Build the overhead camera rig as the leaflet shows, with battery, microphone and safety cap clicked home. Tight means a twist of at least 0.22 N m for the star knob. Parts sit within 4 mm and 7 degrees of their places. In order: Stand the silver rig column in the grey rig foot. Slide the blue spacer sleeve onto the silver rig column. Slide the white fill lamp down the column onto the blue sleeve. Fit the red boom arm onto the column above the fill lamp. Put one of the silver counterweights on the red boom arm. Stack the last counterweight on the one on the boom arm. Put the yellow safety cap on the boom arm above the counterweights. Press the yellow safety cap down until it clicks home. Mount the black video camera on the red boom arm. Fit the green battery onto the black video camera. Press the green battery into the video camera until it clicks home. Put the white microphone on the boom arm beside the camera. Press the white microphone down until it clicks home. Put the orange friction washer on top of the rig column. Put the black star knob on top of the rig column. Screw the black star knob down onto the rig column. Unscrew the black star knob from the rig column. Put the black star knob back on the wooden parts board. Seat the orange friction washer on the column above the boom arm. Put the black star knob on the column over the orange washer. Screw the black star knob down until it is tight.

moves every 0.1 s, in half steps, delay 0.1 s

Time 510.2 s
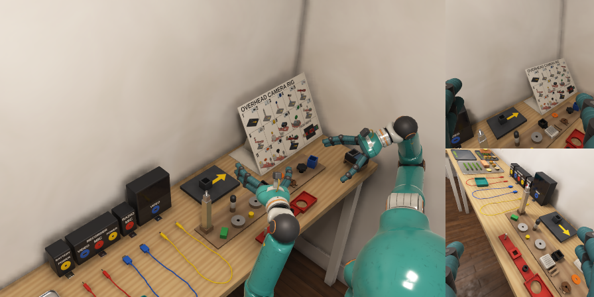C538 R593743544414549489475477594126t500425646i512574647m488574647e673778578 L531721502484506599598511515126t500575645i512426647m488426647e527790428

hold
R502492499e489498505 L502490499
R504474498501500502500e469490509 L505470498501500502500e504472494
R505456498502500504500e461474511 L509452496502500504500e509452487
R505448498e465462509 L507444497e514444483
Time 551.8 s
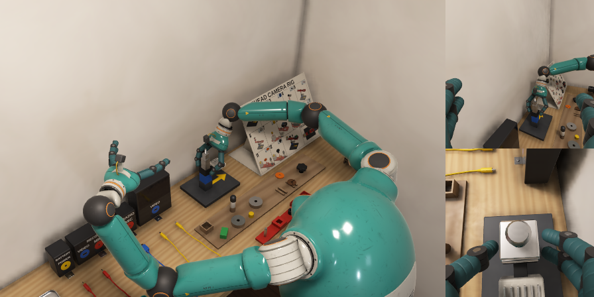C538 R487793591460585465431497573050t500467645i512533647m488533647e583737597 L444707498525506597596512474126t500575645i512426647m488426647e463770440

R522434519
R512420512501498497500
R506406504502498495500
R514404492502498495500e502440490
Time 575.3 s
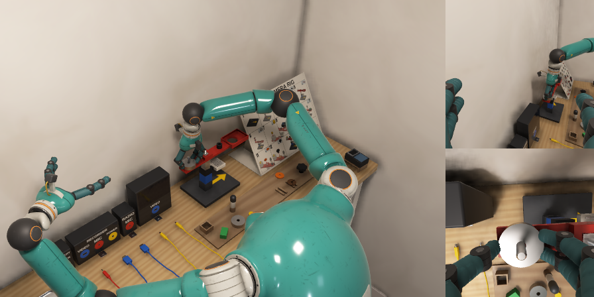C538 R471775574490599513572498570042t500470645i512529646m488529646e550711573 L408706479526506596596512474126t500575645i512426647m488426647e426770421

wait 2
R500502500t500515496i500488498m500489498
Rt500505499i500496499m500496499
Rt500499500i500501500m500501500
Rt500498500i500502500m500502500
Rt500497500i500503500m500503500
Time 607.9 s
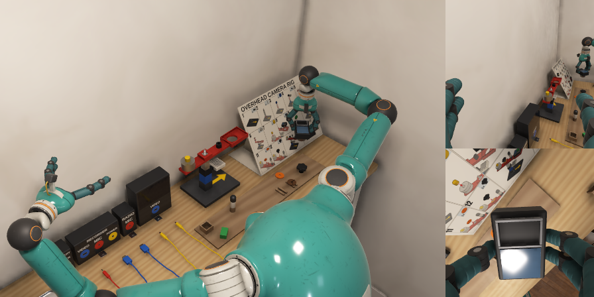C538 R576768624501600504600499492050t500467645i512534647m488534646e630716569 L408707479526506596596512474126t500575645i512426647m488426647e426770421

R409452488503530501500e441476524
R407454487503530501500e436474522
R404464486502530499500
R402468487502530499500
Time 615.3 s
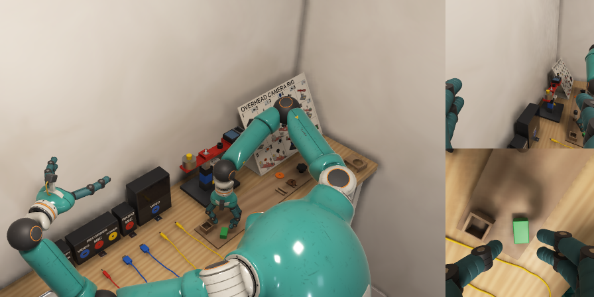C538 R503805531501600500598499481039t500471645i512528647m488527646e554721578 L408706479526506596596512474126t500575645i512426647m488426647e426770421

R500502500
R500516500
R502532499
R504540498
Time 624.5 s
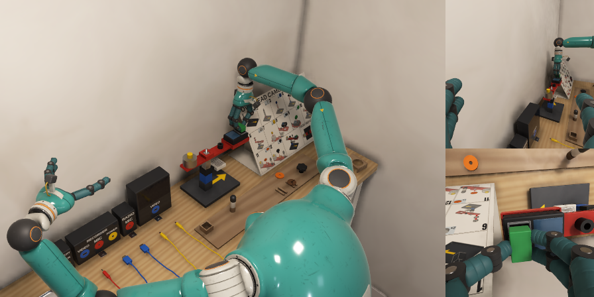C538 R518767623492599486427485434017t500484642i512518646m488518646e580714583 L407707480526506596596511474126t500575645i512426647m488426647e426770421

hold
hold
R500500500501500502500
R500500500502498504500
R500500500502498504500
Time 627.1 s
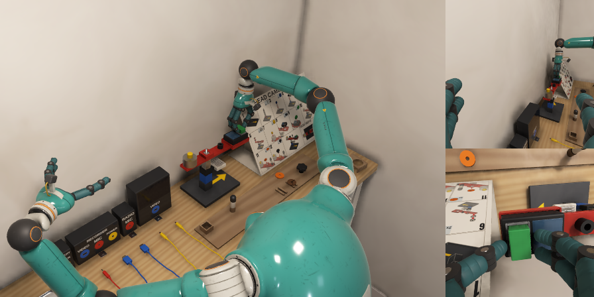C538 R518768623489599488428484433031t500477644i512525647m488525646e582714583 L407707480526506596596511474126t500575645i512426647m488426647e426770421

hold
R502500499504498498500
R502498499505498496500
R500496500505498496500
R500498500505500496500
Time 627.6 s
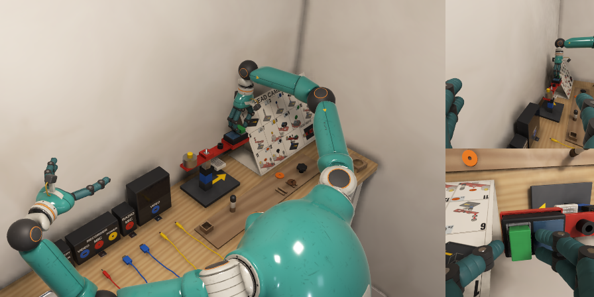C538 R518768623491599489428486432036t500473645i512526647m488526646e582714583 L407707480526507596596511474126t500575645i512426647m488426647e426770421

R499498498506500495500
R499496498506498495500t500500501
R500498500505498496500
R500498500504498494500
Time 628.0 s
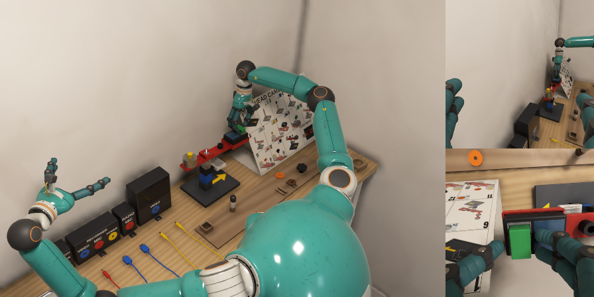C538 R518768622494600494428491431036t500473645i512526647m488526646e582713582 L407707480526507596596511474126t500575645i512426647m488426647e426770421

hold
R500500500502500499500
hold
hold
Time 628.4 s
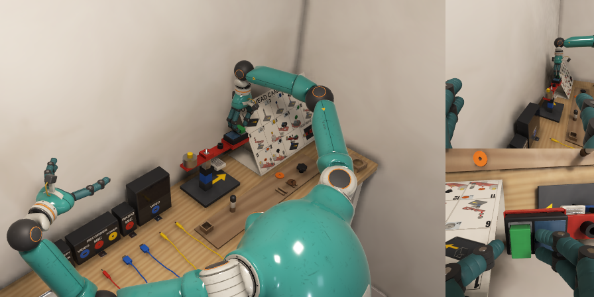C538 R518767622497600496429495430036t500473646i512526647m488526646e581712582 L407707480526507596596511474126t500575645i512426647m488426647e426770421

hold
hold
R500498500
hold
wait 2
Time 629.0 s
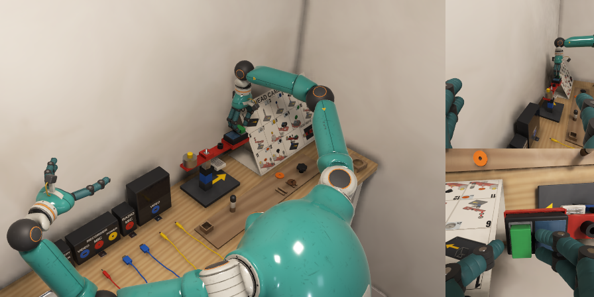C538 R518767622497600496429495430036t500473646i512526647m488526646e581712582 L407707480526507596596511474126t500575645i512426647m488426647e426770421

R499504498
R498508496498500501500t500505500i500496500m500497501
R499508498t500506500i500495500m500496501
Rt500506500i500495500m500495500
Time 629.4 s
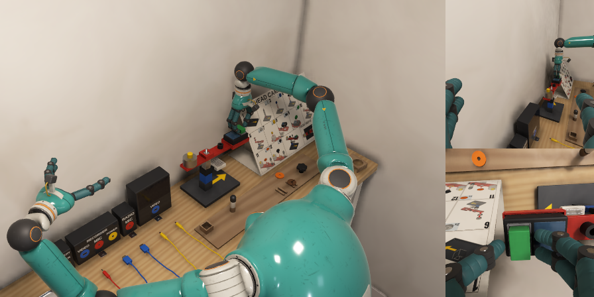C538 R518768622496600495429494430032t500475646i512524647m488524647e581712582 L407707480526507596596511474126t500575645i512426647m488426647e426770421

Rt500506500i500495500m500494500
Rt500506500i500495500m500494500
Rt500501500i500495500m500495500
Rt500509497i500494498m500494498
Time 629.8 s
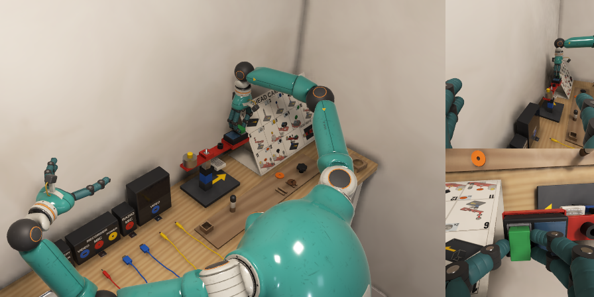C538 R518768622496600495429494430021t500481646i512519647m488519647e581713582 L407707480526507596596511474126t500575645i512426647m488426647e426770421

R500500500t500526487i500481492m500481492
Rt500540474i500470485m500470484
Rt500542470i500467482m500466482
R500502500i500466481m500466481
R503510501496500502500t500540472m500465481
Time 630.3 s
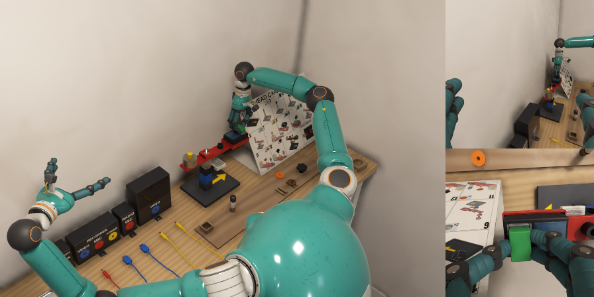C538 R518768622496600495429494430017t500484645i512518646m488518646e581713582 L407707480526507596596511474126t500575645i512426647m488426647e426770421

R503520503495500504500
R504528505494500507500
R504534505494500505500
R506538504494500505500
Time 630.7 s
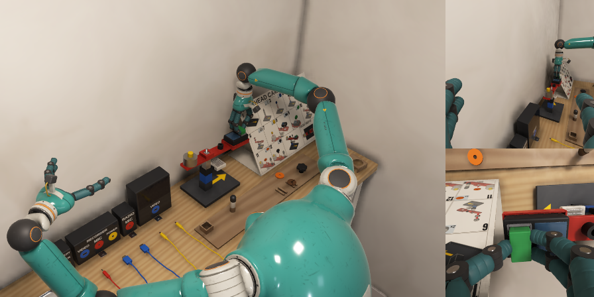C538 R519771623493599493429490431017t500484644i512518646m488518646e583714583 L408707479526506596596511474126t500575645i512426647m488426647e426770421

R503542503493500503500
R503538501
hold
hold
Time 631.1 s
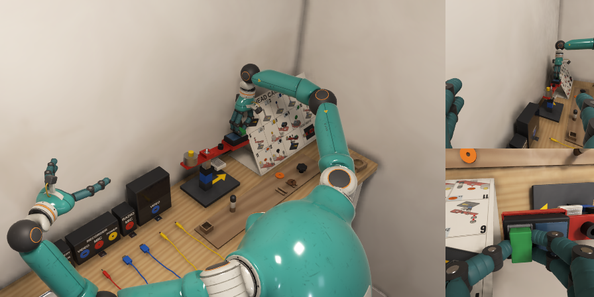C538 R519773623488599489429484431017t500485644i512518645m488518646e584716584 L408708479526506596596511474126t500575645i512426647m488426647e427770421

hold
hold
hold
R503536501
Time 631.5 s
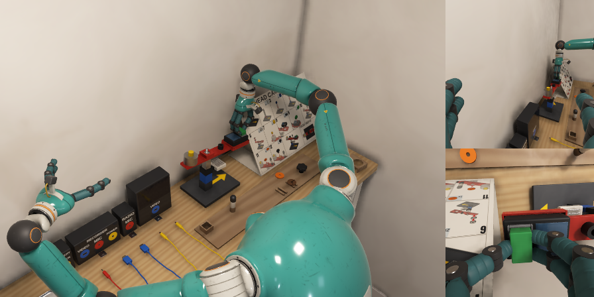C538 R519772623488599489429484431017t500485643i512518645m488518646e584716584 L407708479526507596596511474126t500575645i512426647m488426647e427771421

hold
hold
hold
hold
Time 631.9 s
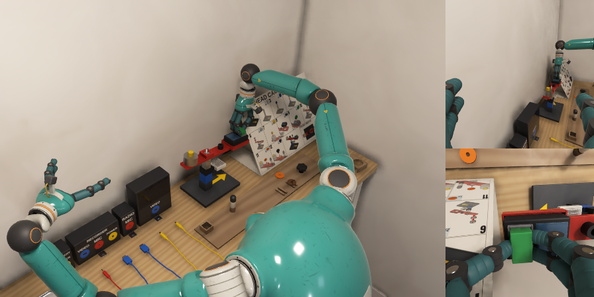C538 R519772623488599489429483431017t500485643i512519645m488519646e584716584 L408708479526506596596511474126t500575645i512426647m488426647e427770421

hold
hold
R500528500503500492500
R497512497506500489500
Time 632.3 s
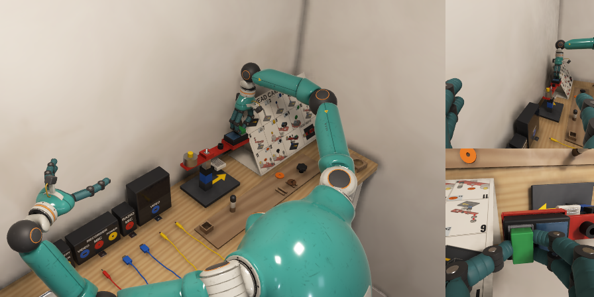C538 R519772623488599489429484431017t500486643i512519645m488519646e584716584 L408708479526506596596511474126t500575645i512426647m488426647e427770421

R497498497508500488500
R496490495507500490500
R496482495506500493500
R497480497506500495500i500465483m500465482
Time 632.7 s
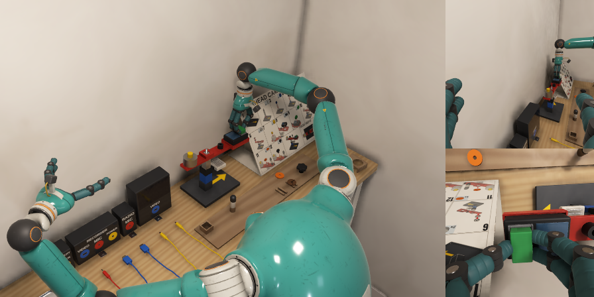C538 R518770622494600493428491431017t500485643i512519645m488519646e582714583 L407707480526507596596511474126t500575645i512426647m488426647e426770421

R497490499
R500498500
R501502502499500498500
hold
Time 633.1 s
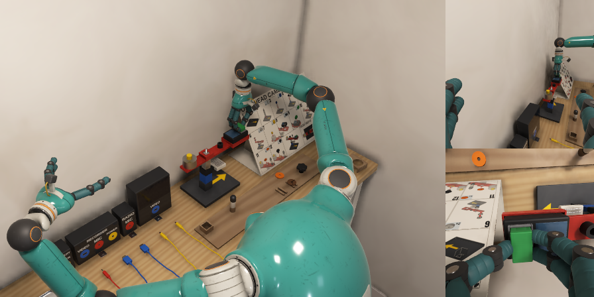C538 R518767622496600496428494431017t500485643i512519646m488519646e581712582 L408707479526506596596512474126t500575645i512426647m488426647e426770421

R500502500
hold
R500510500
R500518500t500531482i500473488m500472488
R500516500t500511495i500490497m500490497
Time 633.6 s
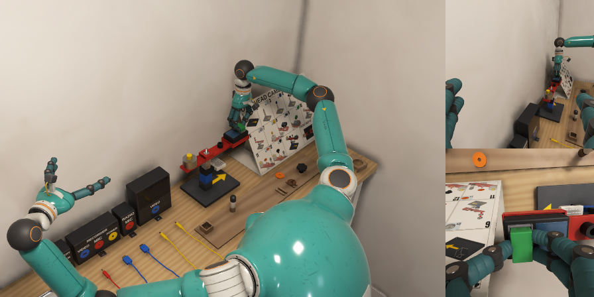C538 R518767622496600495428494430017t500485643i512519646m488519646e581712582 L408707479526506596596512474126t500575645i512426647m488426647e426770421

Rt500499500i500501500m500501500
Rt500499500i500502500m500502500
Rt500498499i500504500m500504500
Rt500498499i500504500m500504500
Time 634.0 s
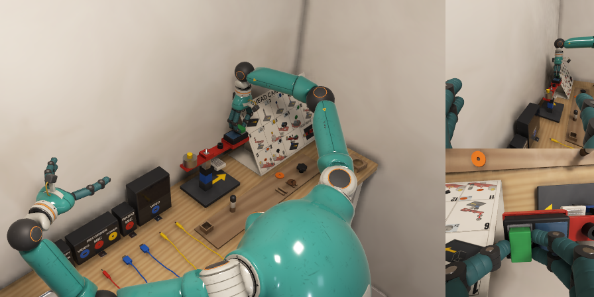C538 R518769622496600495428494431022t500482644i512520646m488520646e581713582 L408707480526506596596511474126t500575645i512426647m488426647e426770421

Rt500493500i500506500m500505500
Rt500492501
Rt500494502
Rm500502500
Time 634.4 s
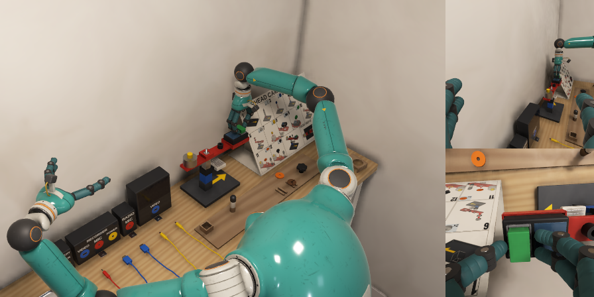C538 R518769622497600495428494431033t500476644i512526646m488525646e581713582 L407707480526506596596511474126t500575645i512426647m488426647e426770421

Rt500498501
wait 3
R500498500t500502500i500498500m500498500
R501478497500498500500t500509498i500495499m500494499
R500460489503494503500t500501500i500498500m500498500e507476492
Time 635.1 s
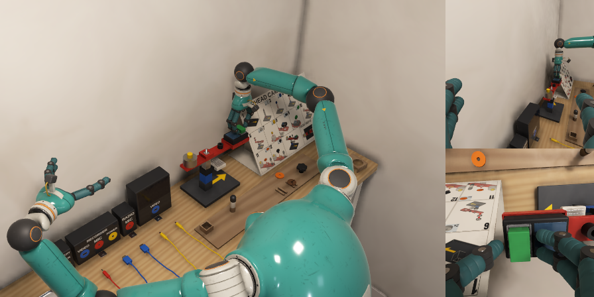C538 R518768622497600495428494430036t500473645i512526646m488526646e581713582 L407707480526506596596511474126t500575645i512426647m488426647e426770421

R495464460513484505500t500510497i500493498m500492498
R493480431521472508500t500497501i500501501m500501501
R492494409525464511500
R492500398527460512500
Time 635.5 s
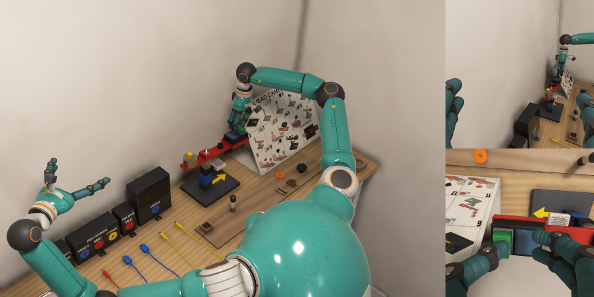C538 R517762611492599506440500420028t500478644i512523646m488522646e589707580 L407707480526506596596511474126t500575645i512426647m488426647e427770421

R492512394524458509500
R489524393517454503500m500501500
R488538400507454497500
R490552408498454490500e482500504
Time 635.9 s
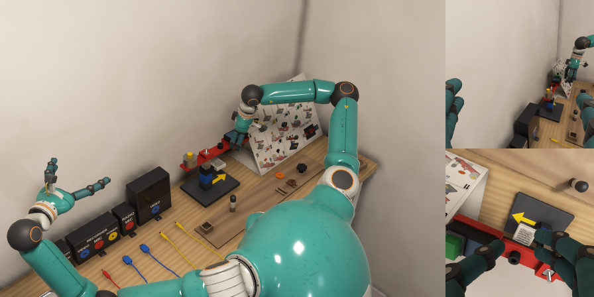C538 R515765589483597519469513406033t500474645i512525647m488525647e599705578 L408707480526506596596511474126t500575645i512426647m488426647e427770421

R491564416491454484500e466502507
R492570423487456480500
R490574430484458479500
R491576432484460479500
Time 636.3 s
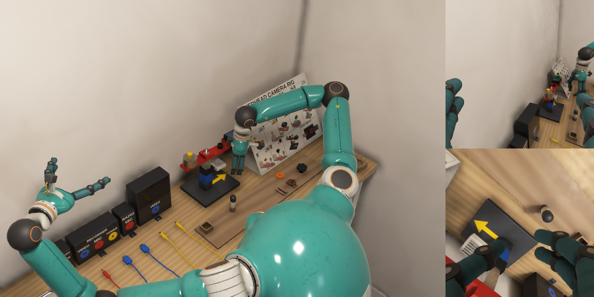C538 R513777573489599510499510400034t500474645i512525647m488525647e592706580 L408707480526506596596511474126t500575645i512426647m488426647e426770421

R493566450488468483500
R497554473494478492500
R500536489497488497500
R501516497500496500500
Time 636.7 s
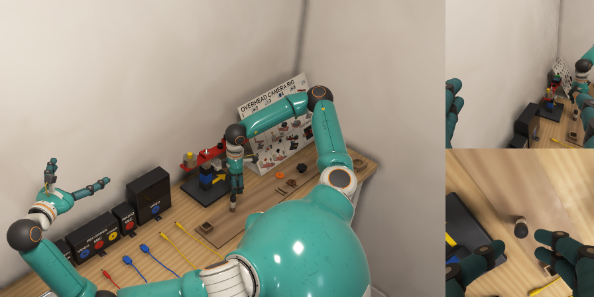C538 R512793561500600500525500403034t500474645i512525647m488525647e580712582 L407707480526507596596511474126t500575645i512426647m488426647e427770421

hold
R500500500500500500500
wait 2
R498510501
R496526502
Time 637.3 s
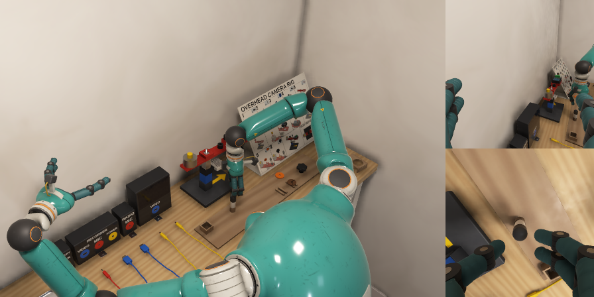C538 R512794561500600500526500403034t500474645i512525647m488525647e580713582 L407707480526507596596511474126t500575645i512426647m488426647e427770421

R496540502
R497544503
R498540501e488512503
R499530498
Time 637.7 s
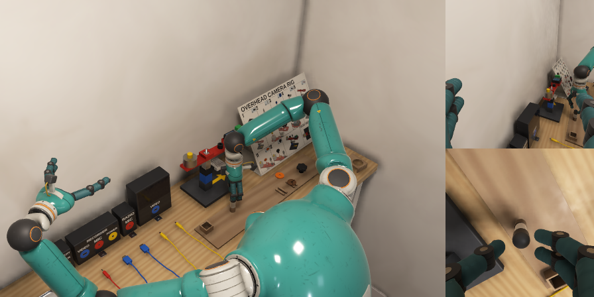C538 R511801562500600500526500403034t500474645i512525647m488525647e577717583 L407707480526507596596511474126t500575645i512426647m488426647e427770421

R500518500
hold
R500502500
Rt500501500i500499500m500499500
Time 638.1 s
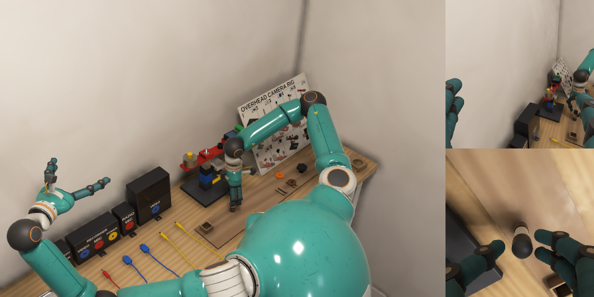C538 R511806562500600500525500403034t500474645i512525647m488525647e576718584 L407707480526506596596511474126t500575645i512426647m488426647e426770421

Rt500505500i500495500m500495500
hold
Rt500505500i500495500m500495500
Rt500505500i500495500m500495500
Rt500505500i500495500m500495500
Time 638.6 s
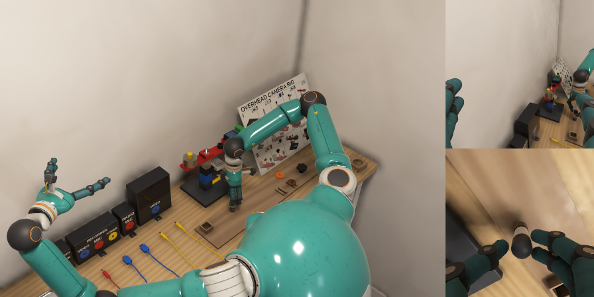C538 R511806562500600500526500403024t500479645i512520647m488520647e576718584 L407707480526507596596511474126t500575645i512426647m488426647e426770421

Rt500505500i500495500m500495500
Rt500501500i500499500m500495500
Rt500499500m500495500
Rt500502499i500498499m500499499
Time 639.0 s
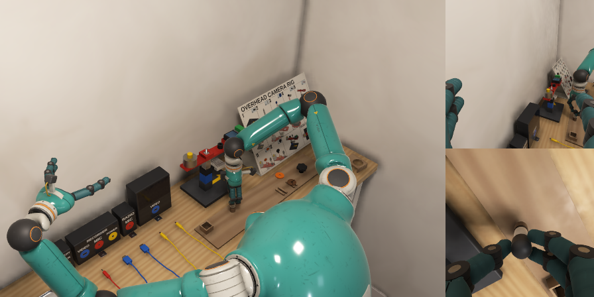C538 R511806562500600500526500403016t500483646i512517647m488515647e576718584 L407707480526507596596511474126t500575645i512426647m488426647e426770421

Rt500509497i500493498m500496498
Rt500514495i500490497m500493497
hold
R500488500m500492497
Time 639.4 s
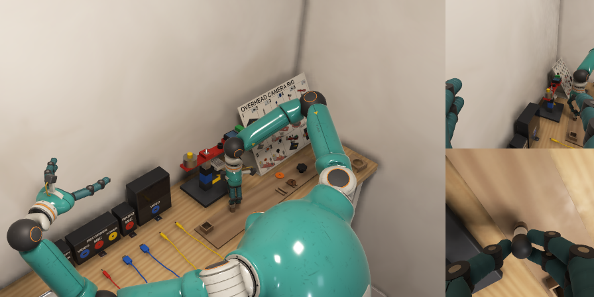C538 R511806562500600500526500403014t500484645i512516647m488514646e576718584 L407707480526507596596511474126t500575645i512426647m488426647e426770421

R500472500i500489496
R500450500500498500500t500512495m500491497
R500432500500494500500
R498418510500490500500
